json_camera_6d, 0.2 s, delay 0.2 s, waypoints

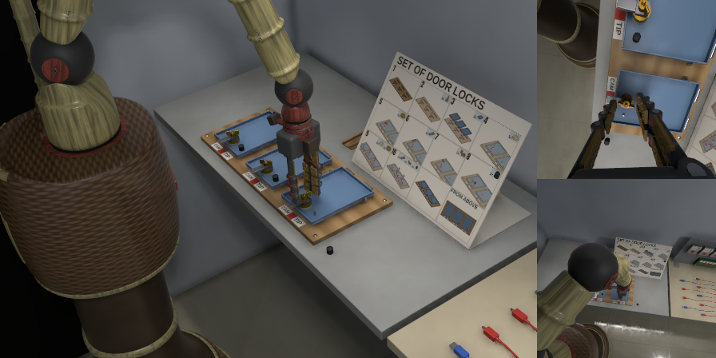R 82 27 1718, 10 79 60, 72 -48 50, 40. Base. Camera 1959, -10 -79 -61
{"arm": {"position": [0.082, 0.027, 1.718], "rotation": [-0.685, -0.383, 0.620, 0.721, -0.479, 0.501], "gripper": 0.040}, "base": [0.000, 0.000, 0.000]}

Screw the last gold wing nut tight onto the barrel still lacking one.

{"arm": {"position": [0.082, 0.027, 1.718], "rotation": [-0.932, -0.134, 0.336, 0.346, -0.599, 0.722], "gripper": 0.007}, "base": [0.000, 0.000, 0.000]}
